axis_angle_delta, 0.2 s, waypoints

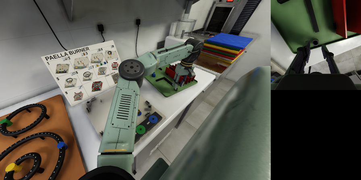R 427 -603 59, 0 0 -100, -50 -87 0, 36. Base. Head -40 43. Camera 219 -53 488, 56 -47 -68, -64 -76 0

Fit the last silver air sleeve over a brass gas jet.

position: 0.7 0.1 -2.5
base: 0.0 0.0 0.0
head: 0.4 0.0
